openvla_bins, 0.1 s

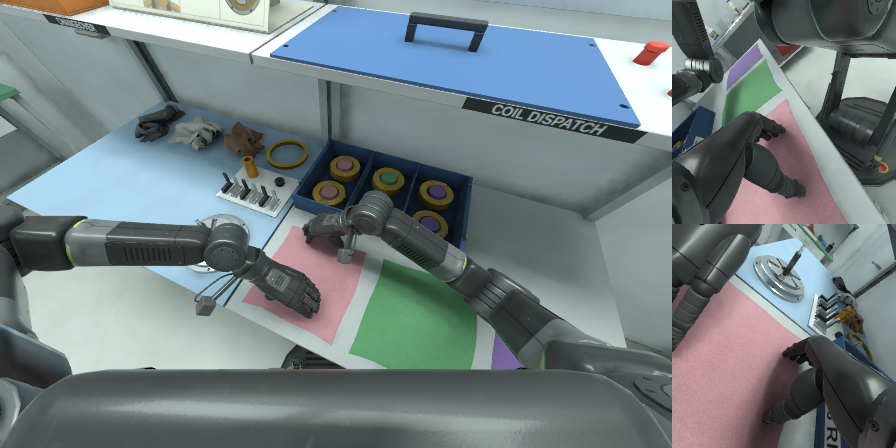R -31 60 633, -2 55 84, -92 -34 20, 89, tips 15 -5 124, 21 97 127, 4 100 125, -12 100 122, -28 99 105. L -107 195 543, 1 56 83, -92 -32 23, 86, tips 15 4 125, 21 -96 127, 4 -98 125, -12 -98 122, -28 -98 106. Base. Head 0 54. Camera 576, 0 -55 -83

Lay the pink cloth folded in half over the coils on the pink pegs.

128 128 128 128 128 128 245 128 128 128 128 130 127 128 128 128 128 128 128 128 128 128 128 128 128 128 128 128 145 128 124 127 128 131 128 127 130 128 128 129 128 128 128 128 128 128 128 128 128
